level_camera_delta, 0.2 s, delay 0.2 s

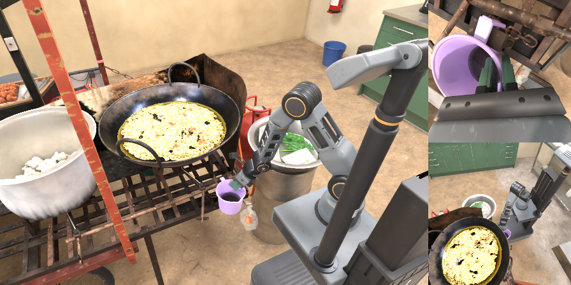R 79 960 849, -53 85 9, 47 21 86, 12. Camera 1064, -1 64 76, 100 1 0

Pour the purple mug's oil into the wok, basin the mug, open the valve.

R507474503502499500489
